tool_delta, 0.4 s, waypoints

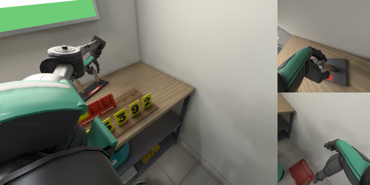R 339 93 -174, 0 100 -1, 61 0 79, 96, tips 15 -12 123, 21 106 124, 4 106 125, -13 107 122, -28 104 102. L -355 365 683, 2 100 0, 100 -2 6, 31, tips 15 -24 124, 24 -69 125, 6 -70 125, -10 -40 66, -22 -39 59. Base. Head 48 36. Camera 480, -6 65 76, 100 10 0

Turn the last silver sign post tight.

R500500500500500501500 L500499500500500500489t501493500i499506500m500504500r500500499l500500500 B500500500 E499499
